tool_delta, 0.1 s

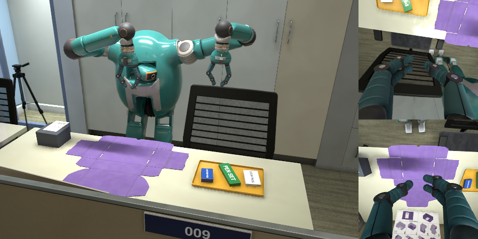R -217 437 1356, 0 100 0, 99 0 -15, 20, tips 0 -19 146, 12 18 147, -12 18 147. L 184 422 1369, -3 100 1, -99 -3 16, 20, tips 0 19 146, 12 -18 147, -12 -18 147. Base. Camera 762, 1 41 91, 100 -2 0

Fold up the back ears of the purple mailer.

R500500500500500500501t500499500i500500500m500500500 L534526530496501501501t500500500i500500500m500500500 B500500500
